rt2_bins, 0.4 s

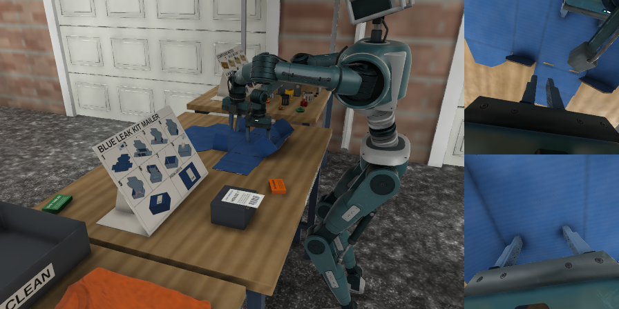R 471 -17 15, 0 1 -100, 100 -1 0, 82. L 528 125 123, 11 -1 -99, -99 1 -11, 20. Base. Camera -22 1470 666, 35 -84 -42, -92 -38 -1

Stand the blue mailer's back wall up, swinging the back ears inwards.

0 128 128 128 128 128 128 62 199 126 123 129 118 128 255 128 128 128
